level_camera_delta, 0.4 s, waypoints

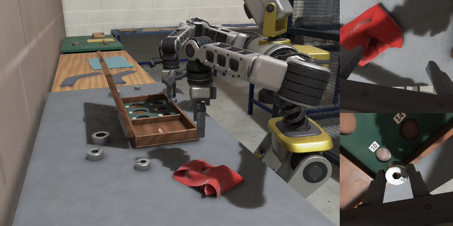R -1 387 1271, 1 100 0, 26 0 97, 37. L 73 338 849, 0 100 0, 0 0 100, 110. Base. Camera 470, -1 34 94, 100 2 0

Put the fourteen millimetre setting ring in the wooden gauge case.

R449500557500500500490 L500500500500500500500
